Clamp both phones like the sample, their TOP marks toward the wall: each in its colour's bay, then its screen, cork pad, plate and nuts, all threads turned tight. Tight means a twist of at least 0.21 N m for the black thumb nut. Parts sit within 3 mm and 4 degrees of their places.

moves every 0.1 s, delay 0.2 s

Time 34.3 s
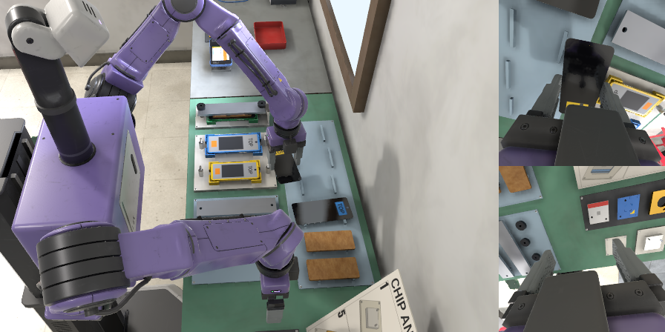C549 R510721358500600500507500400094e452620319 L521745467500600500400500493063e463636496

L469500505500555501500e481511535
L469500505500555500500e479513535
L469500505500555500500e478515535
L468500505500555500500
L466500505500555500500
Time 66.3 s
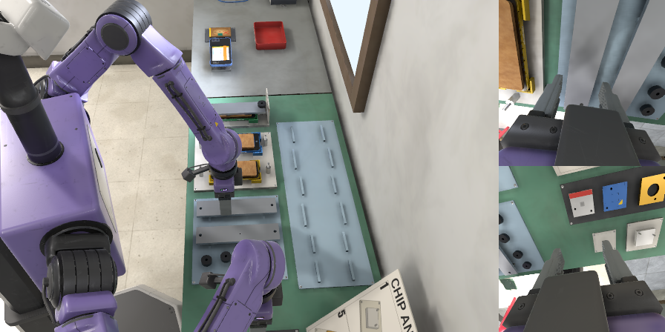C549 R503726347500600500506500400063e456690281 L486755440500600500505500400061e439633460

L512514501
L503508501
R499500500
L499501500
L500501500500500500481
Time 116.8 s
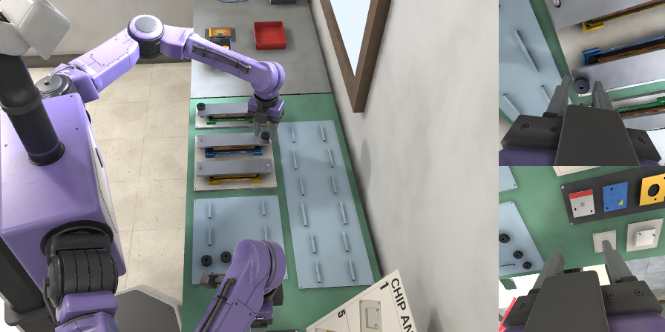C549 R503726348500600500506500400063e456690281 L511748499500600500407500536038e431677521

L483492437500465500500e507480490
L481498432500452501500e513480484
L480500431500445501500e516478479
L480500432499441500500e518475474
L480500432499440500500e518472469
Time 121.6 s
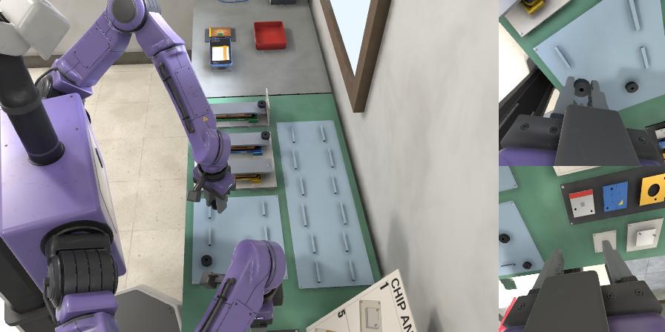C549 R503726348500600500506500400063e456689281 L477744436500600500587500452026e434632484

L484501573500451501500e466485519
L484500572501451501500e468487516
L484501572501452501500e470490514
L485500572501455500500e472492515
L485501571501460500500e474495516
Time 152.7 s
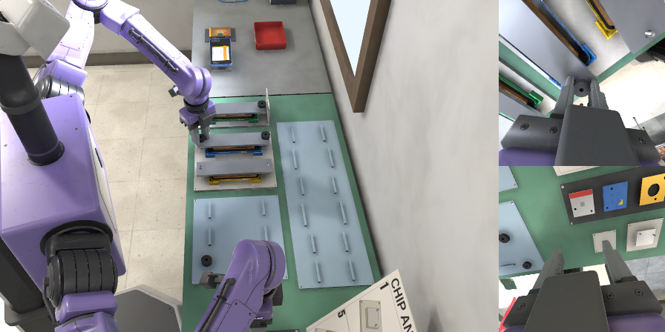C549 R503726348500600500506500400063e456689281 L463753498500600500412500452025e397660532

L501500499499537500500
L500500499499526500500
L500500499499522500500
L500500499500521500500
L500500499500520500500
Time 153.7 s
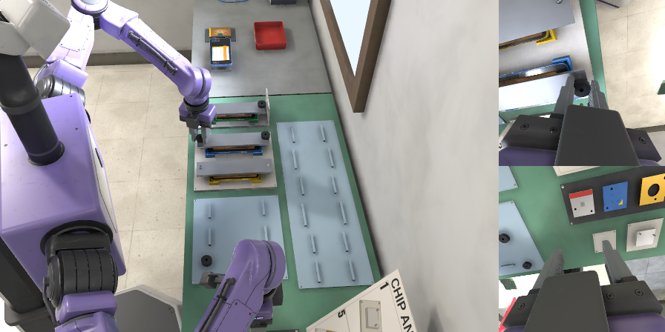C549 R503726348500600500506500400063e456689281 L463753498500600500406500535026e395664534

hold
hold
hold
L499498500
L499492500
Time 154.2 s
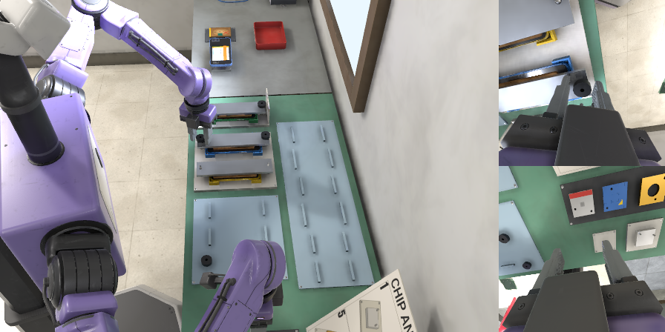C549 R503726348500600500506500400063e456689281 L464753498500600500407500536038e395664533

L501484497500499500500e495500501
L506479484500496500500e507490496
L513478468500491500500
L519485451500478500500
L524492440500465500500
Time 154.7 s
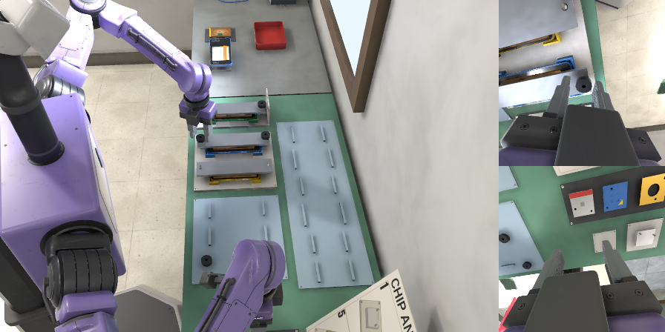C549 R503726348500600500506500400063e456690281 L465747494500600500405500532038e397661532

L525498435500452500500e562465460
L525500434499445500500e560468453
L524500435499441499500e555472447
L524500435499440499500e549474440
L525500435499440499500e543477435
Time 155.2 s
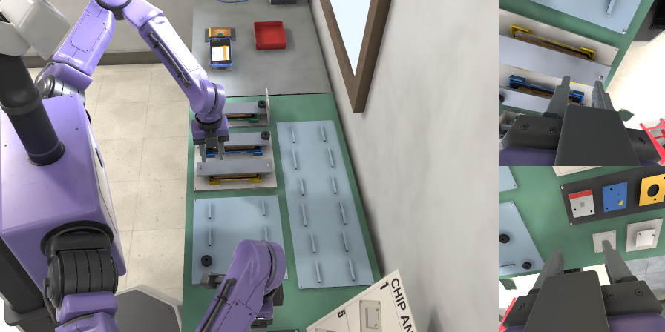C549 R503726348500600500506500400063e456689281 L476745467500600501406500466038e423646515

L525500435499440499500e538482431
L526500435499440499500e532486429
L525500436499440500500e526490428
L525500436499440499500e521495427
L526500435500441499500e516501428
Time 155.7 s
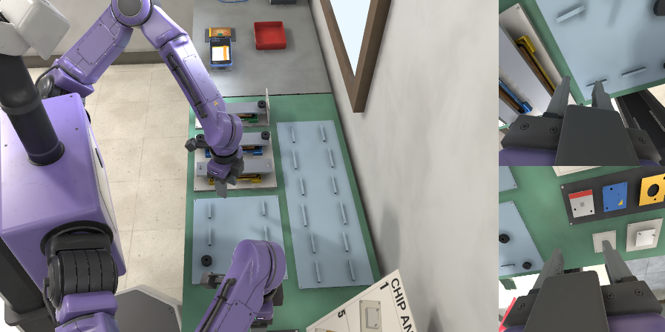C549 R503726348500600500506500400063e456689281 L487745439499600501468500405038e439638485

L526501434500448499500e514509432
L526504435499457499500e516521445
L521516445499472499500e520532464
L516528459499485499500e523540481
L509533478499494500500e521538494
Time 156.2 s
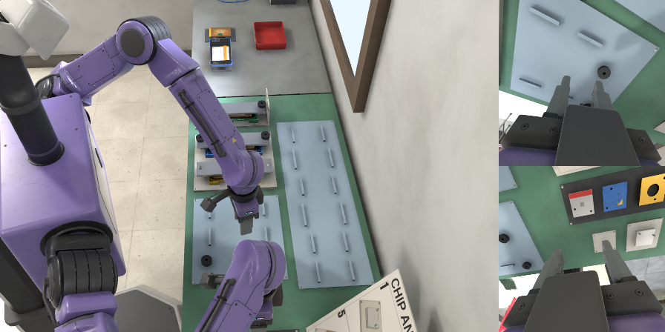C549 R503726347500600500506500400063e456689281 L497746411500600501539501408038e447644458

L505528491e515529503
L502517498e508516505
Le504507504
hold
hold
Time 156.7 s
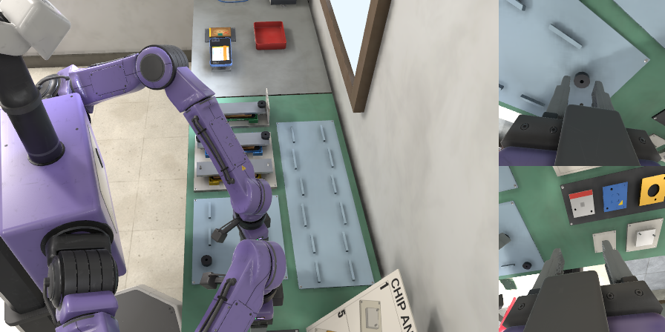C549 R503726348500600500506500400063e456689281 L500757406499600500543500410038e453655457

hold
L501506501
L501511501500500499500e504509502
L500515501e505513504
L500513501e505512505
L500509501
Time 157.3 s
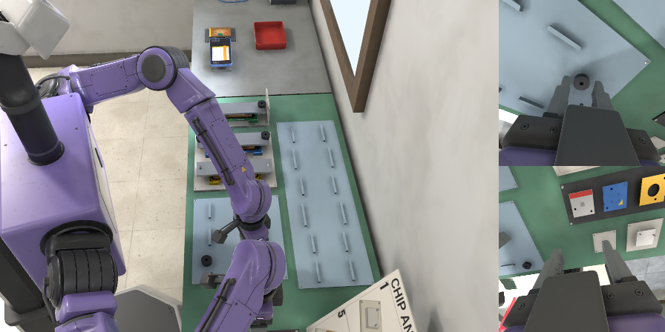C549 R503726348500600500506500400063e456689281 L500759406500600500543500410038e454657458

hold
hold
L499500500500500500480
hold
hold
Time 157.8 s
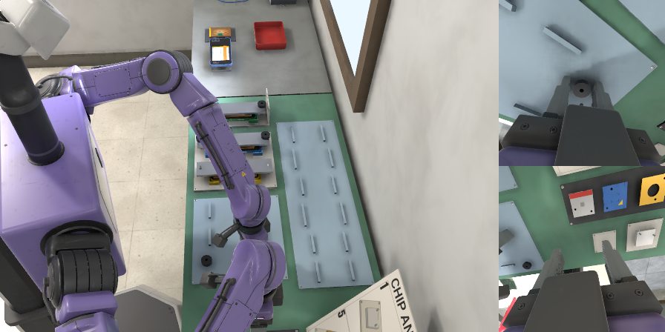C549 R503726348500600500506500400063e456689281 L500762406500600500543500410036e455659459

hold
hold
L500500500500500500490
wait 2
L500491500e500499506
L500480500e499496512
L501462504500499500500e495485517
L502451512500495500500e490475519
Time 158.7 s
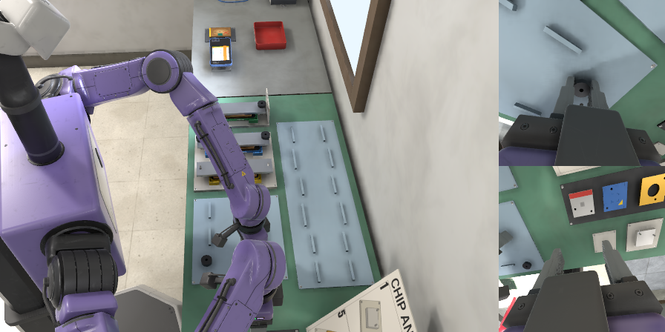C549 R503726347500600500506500400063e456690281 L500759406500600500543500410025e455659461

L506456532500482500500e487470524
L511471553500466501500e485473529
L514487570500451501500e484475527
L516495577500442501500e484478523
L516499577500438500500e486482519
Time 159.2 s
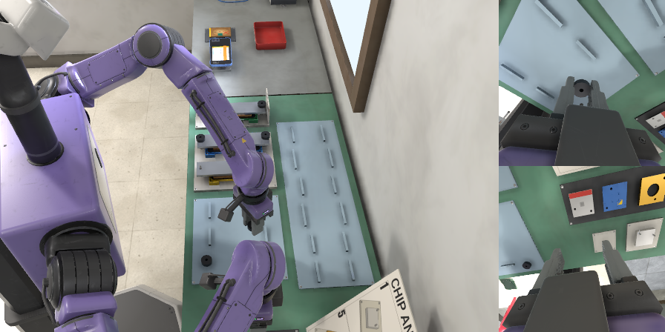C549 R503726347500600500506500400063e456690281 L503744421500600500571500429025e450648471

L516499576501436500500e488487518
L515500576501437500500
L515500576501439500500
L515502572500450500500
L513504565500464500500
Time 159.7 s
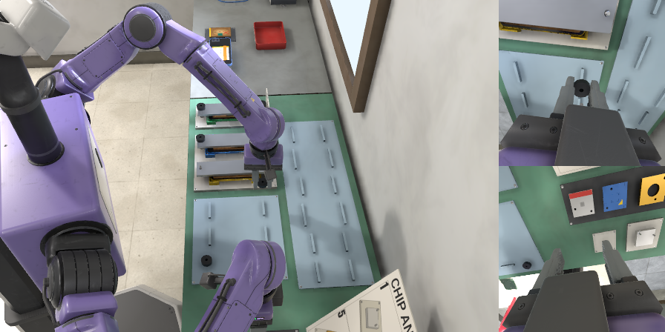C549 R503726348500600500506500400063e456690281 L509744455500600500599500516025e444642479

L509510545500481500500e502510516
L505515526e504511511
L502513509e504508505
Le502504501
hold
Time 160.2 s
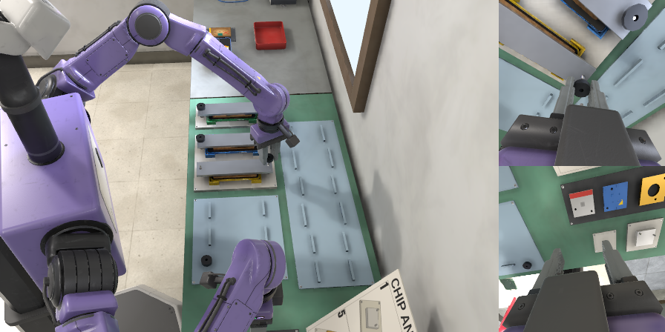C549 R503726348500600500506500400063e456689281 L513748473500600499588501547025e445646485

hold
hold
hold
L500501500
L500503500
L500505500
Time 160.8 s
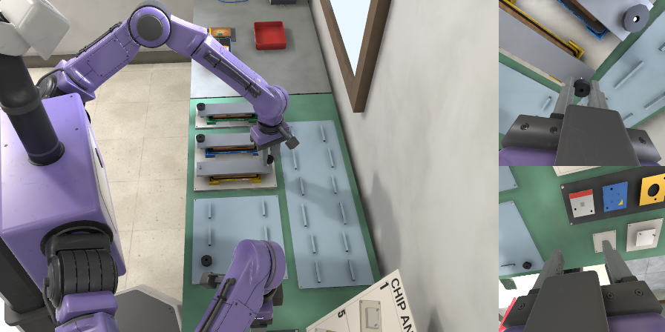C549 R503726348500600500506500400063e456690281 L513749473500600500588500547025e445646485

L500507501
L500507501
L500506500
hold
L500501500
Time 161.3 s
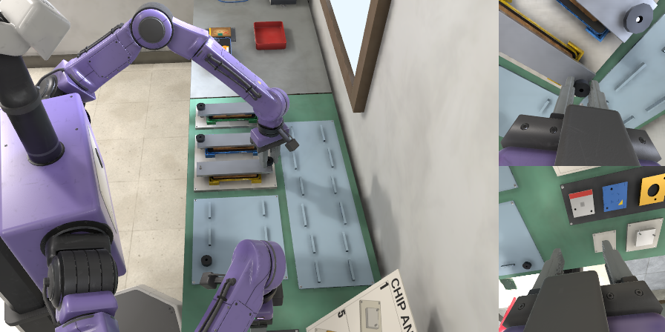C549 R503726348500600500506500400063e456690281 L513751473500600500588500547025e446647485

hold
hold
L500500500500517500500
L500500500500535500500
L500500500500555500500e498510521
L500500500500565500500
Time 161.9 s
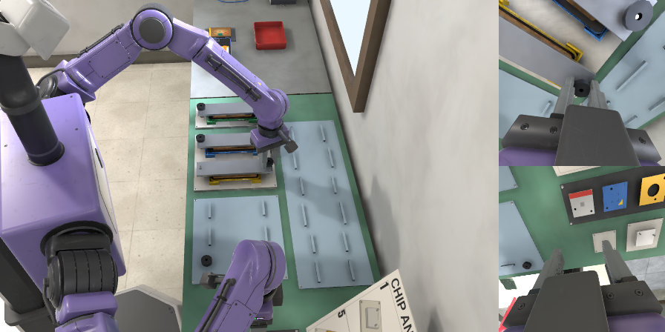C549 R503726348500600500506500400063e456690281 L513752473500600500595500531025e446648486

L500500500500571500500e497516528
L500500500500573500500
L500500500500574500500
L499500500499574500500e496519523
L499500500499573500500
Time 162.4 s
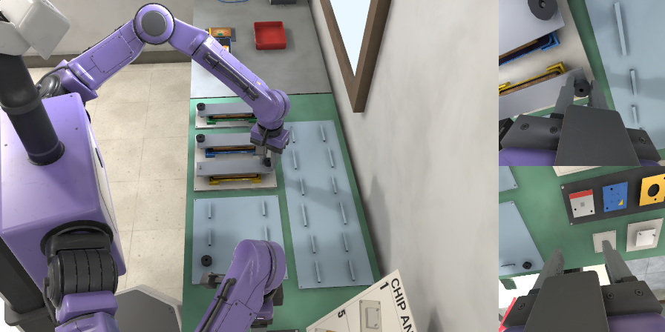C549 R503726348500600500506500400063e456689281 L513752473500600501575500434025e445654496

L499500500499573500500e496521521
L499500500500573500500
L499500500500574500500e497522517
L499500500500574500500
L499500500500574500500
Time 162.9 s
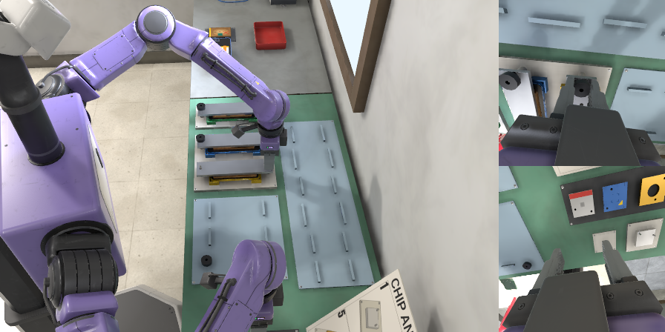C549 R503726348500600500506500400063e456689281 L513752473500600500475500403025e443662504

L499500500500573500500e498520511
L499500501500573500500
L499500501500573500500
L500500501500574500500e498520508
L500500501500574500500
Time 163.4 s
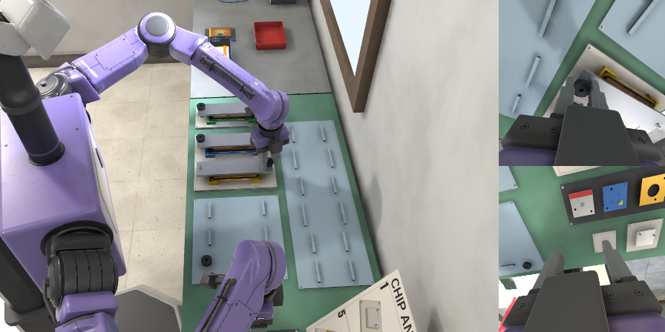C549 R503726348500600500506500400063e456690281 L513752473500600500402500479025e442670509

L500500501500574500500
L500500501500573500500e498517505
L500500501500573500500
L500500501500574500500e497518505
L500500501500573500500
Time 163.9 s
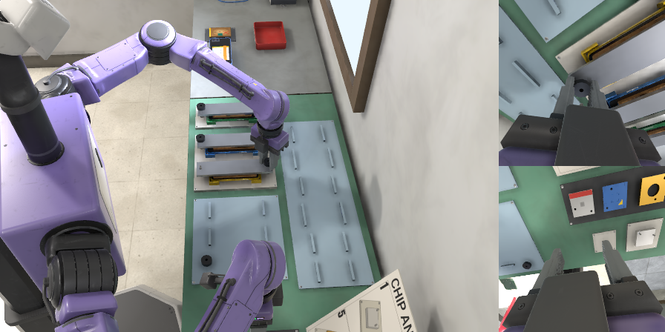C549 R503726347500600500506500400063e456690281 L513752473500600500438500578025e441678512

L500500501500566500500
L500500501500556500500e500511501
L500500500500536500500
L500500500500518500500
hold
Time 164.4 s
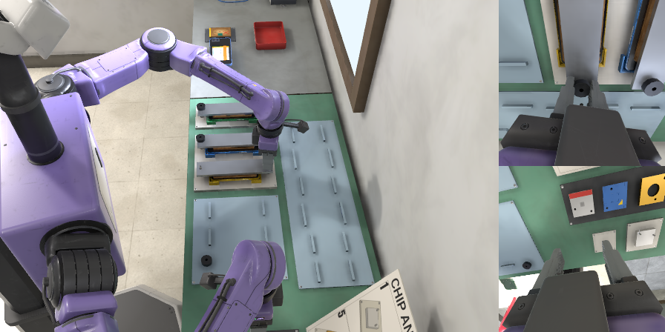C549 R503726347500600500506500400063e456690281 L513752473500600500525500597025e440684513

hold
hold
L500500500500500500512
hold
hold
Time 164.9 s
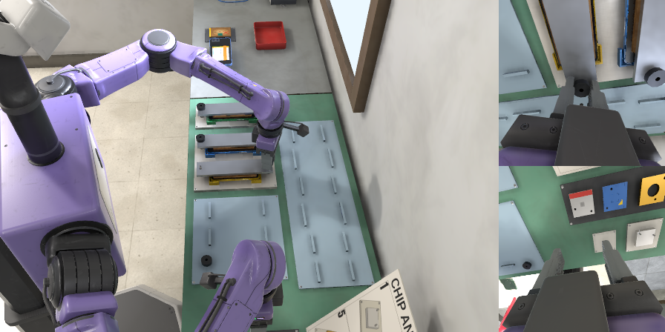C549 R503726348500600500506500400063e456690281 L513752473500600500529500596037e440684513

L500500500
L500500500500491500500
L500500500500475500500
L500500500500455500500e501493499
L500499500500440500500
L500500500500432500500
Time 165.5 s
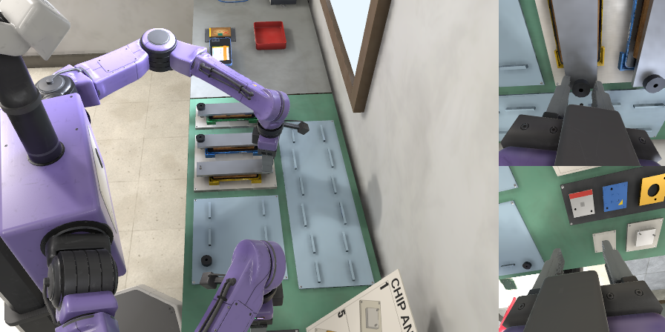C549 R503726348500600500506500400063e456690281 L513752473500600500505500600037e441682513

L500500500500428500500e503485496
L500500500500427500500
L500500500500426500500e502487496
L500499500500427500500
L499500500500427500500
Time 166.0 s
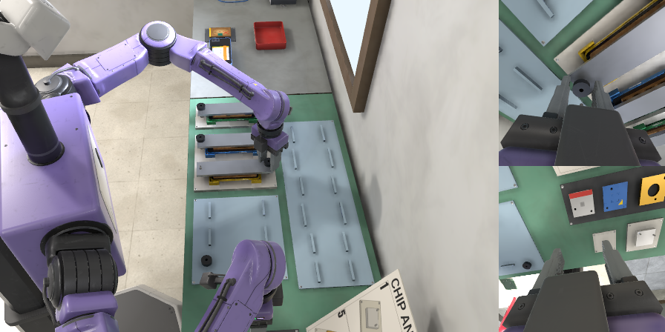C549 R503726348500600500506500400063e456690281 L513752473500600500415500553037e441676511

L499500500500427500500e502481493
L500500500500427501500
L500499500500427501500e503485491
L500499501500427500500
L500499500500426500500e502483490
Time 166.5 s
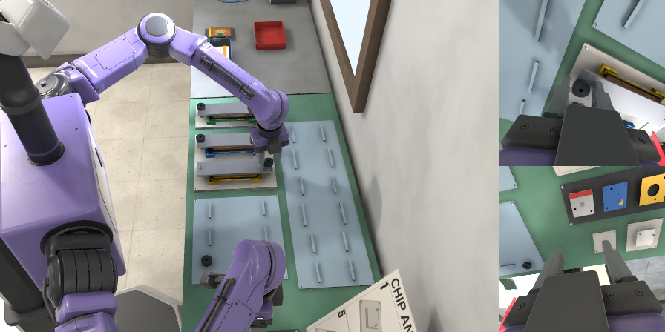C549 R503726348500600500506500400063e456689281 L513752473500600500414500448037e442668508

L500500500500426500500
L500500500500427500500e503482487
L500500500500427500500
L500500500500427500500
L500500500500427500500e503482482
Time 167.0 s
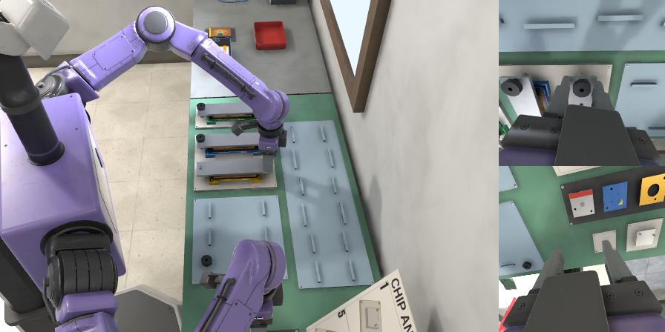C549 R503726348500600500506500400063e456689281 L513752473500600500508500400037e444660503

L500499500500427500500
L500499500500427500500
L500499500500427500500e503484478
L500500500500427500500
L500500500500431500500
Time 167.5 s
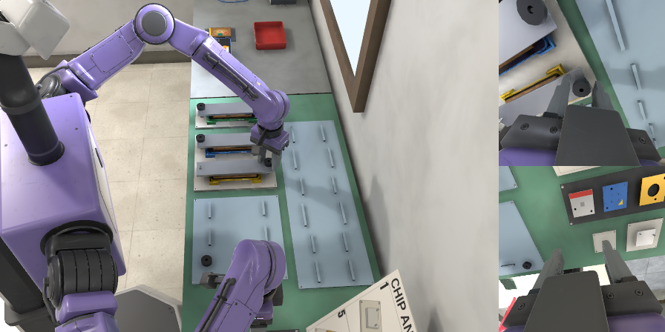C549 R503726348500600500506500400063e456689281 L513752473500600500592500462037e445652493

L500500501500438500500e502488479
L500499501500453500500
L500499500500471499500
L499500500500487500480
hold
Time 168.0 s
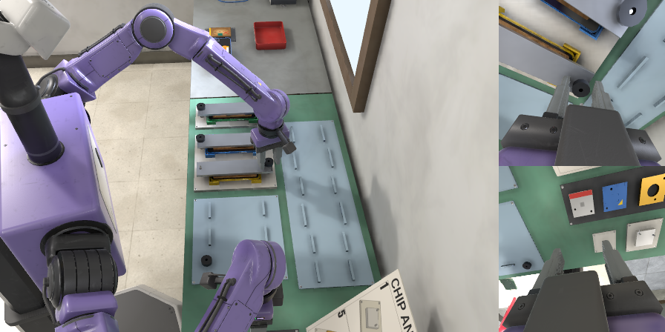C549 R503726348500600500506500400063e456689281 L513752473500600500590500544037e446648485

hold
hold
L500500500500510500500
L500500500500526500500
L500500500500545500500e498509518
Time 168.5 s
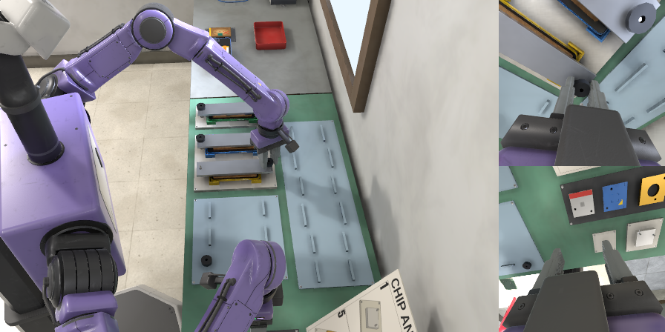C549 R503726348500600500506500400063e456689281 L513752473500600500589500545025e446647485

L500500500500560500500
L500500500500569500500
L500500500500573500500e496517526
L500500500500573500500
L500500500499573500500
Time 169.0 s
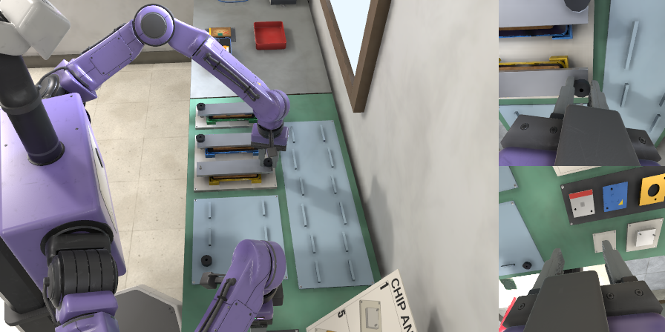C549 R503726348500600500506500400063e456690281 L513752473500600501593500462025e445652493

L499500500499573500500e497519522
L499500500499574500500
L499500500500574500500e497521519
L499500500500574500500
L499500500500573500500e497521515
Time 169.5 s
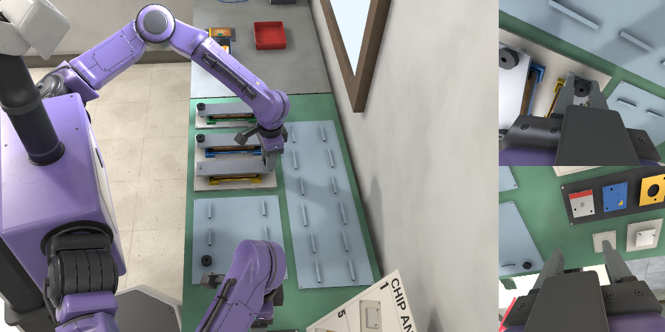C549 R503726348500600500506500400063e456689281 L513752473500600500507500400025e444660503

L499500500500573500500
L499500500500573500500e497521513
L499500500500574500500
L500500501500574500500
L500500501500574500500e499519507
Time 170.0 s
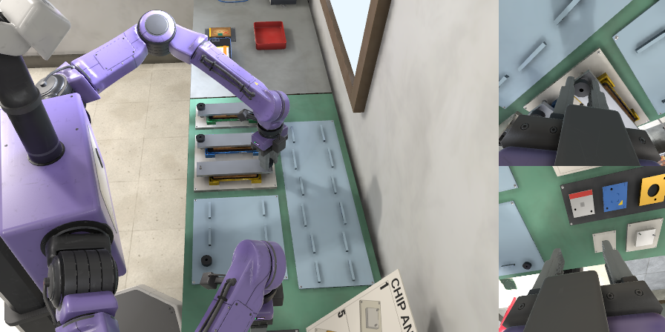C549 R503726348500600500506500400063e456689281 L513752473500600500414500449025e442669509

L500500501500573500500
L500500501500573500500e497518507
L500500501500573500500
L500500501500574500500e498518505
L500500501500574500500
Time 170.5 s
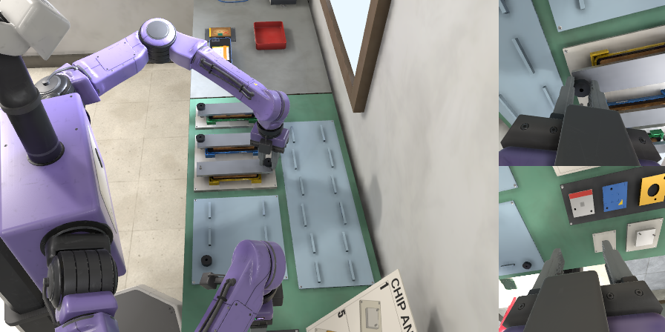C549 R503726348500600500506500400063e456689281 L513752473500600500416500554025e441676511

L500500501500574500500e498519504
L500500501500569500500
L500500500500562500500
L500500500500547500500
L500500500500527500500
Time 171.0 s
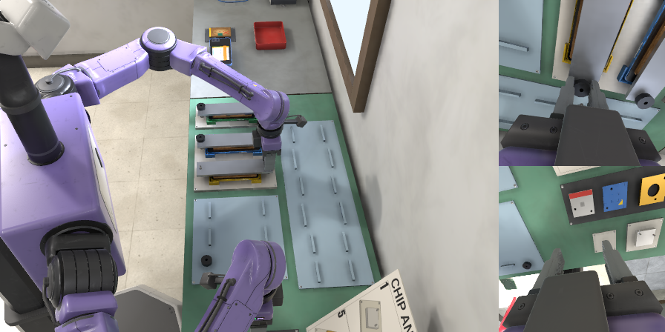C549 R503726348500600500506500400063e456689281 L513752473500600500506500600025e441683513

hold
hold
hold
L500500500500500500512
hold
hold
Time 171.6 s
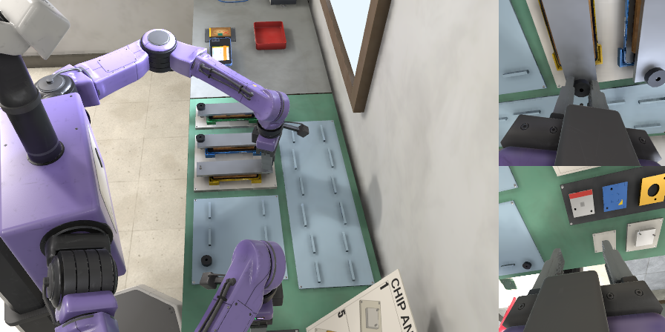C549 R503726348500600500506500400063e456689281 L513752473500600500529500596025e440684513

L500500500
L500500500500497500500
L500500500500483500500e500500500
L500500500500465500500
L500500500500447500500
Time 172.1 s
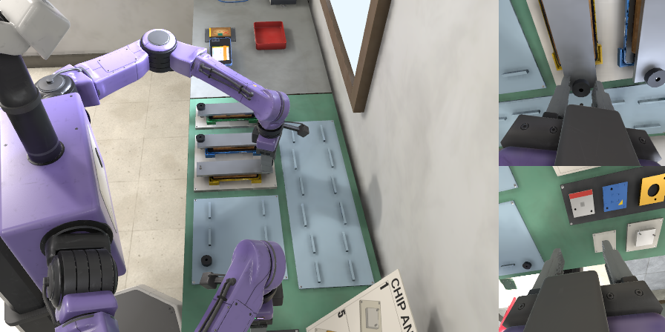C549 R503726348500600500506500400063e456689281 L513752473500600500524500597037e441684513

L500499500500435500500e500487499
L500500500500429500500
L500500500500427500500e502488497
L500500500500427500500
L500500500500427500500
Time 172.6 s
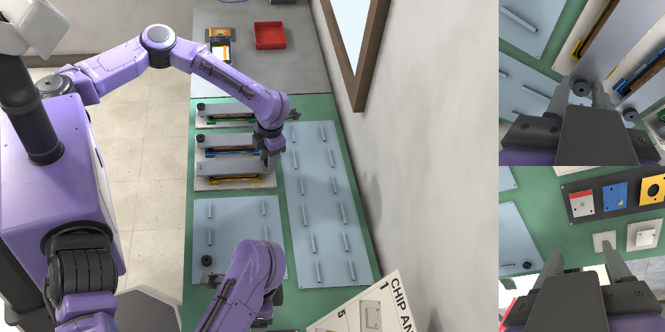C549 R503726348500600500506500400063e456689281 L513752473500600500437500578037e441679512

L500499500500427500500e502484495
L499499500500427500500
L499499500500427500500
L500500500500427500500e503482491
L500500500500427500500
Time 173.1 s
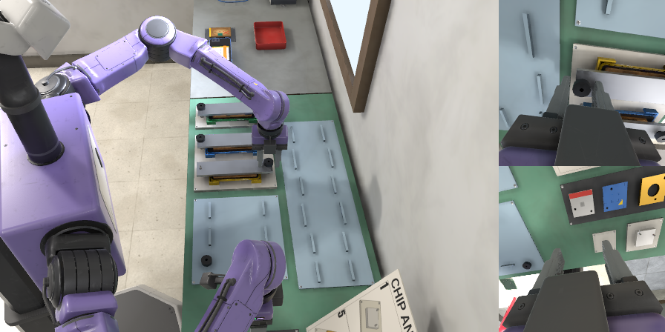C549 R503726348500600500506500400063e456689281 L513752473500600500402500479037e442671510

L500500500500426500500e503484490
L500499500500427500500
L500500500500427500500
L500500500499427500500e503481486
L500500500499426500500
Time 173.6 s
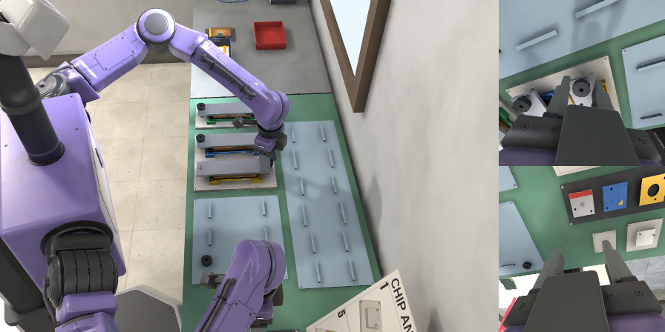C549 R503726348500600500506500400063e456689281 L513752473500600500475500403037e443663505

L500499501499426500500e503484485
L500500501500427500500
L500499501500427500500e503484482
L499499500500427500500
L499499500500427500500
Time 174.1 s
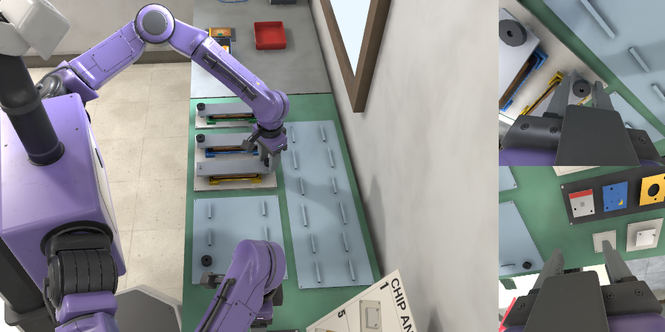C549 R503726348500600500506500400063e456690281 L513752473500600500575500434037e445655497

L499500500500428500500e504485476
L500500500500434500500
L501500500500444500500
L500500500500463500500
L500500500500480500480
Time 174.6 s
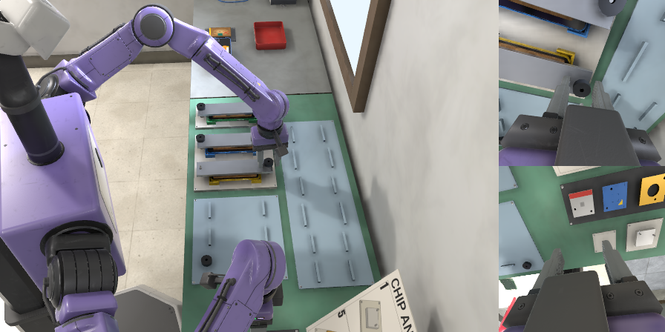C549 R503726348500600500506500400063e456689281 L513752473500600500595500530037e446649487

hold
hold
L500500500500500500500
L500500500500503500500
L500500500500517500500
L500500500500535500490e498507516
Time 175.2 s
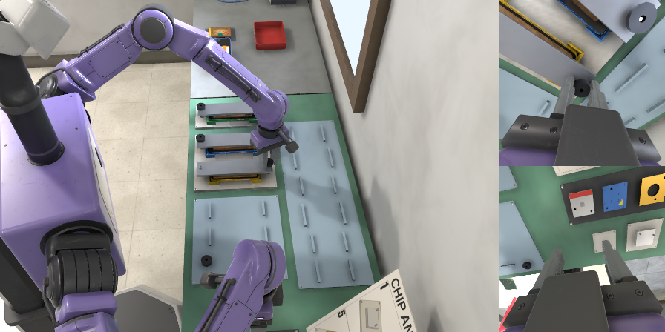C549 R503726348500600500506500400063e456689281 L513752473500600500588500547025e446648485

L500500500500554500500
L500500500500565500500
L500500500500571500500e496516526
L500500500500573500500
L500500500499574500500
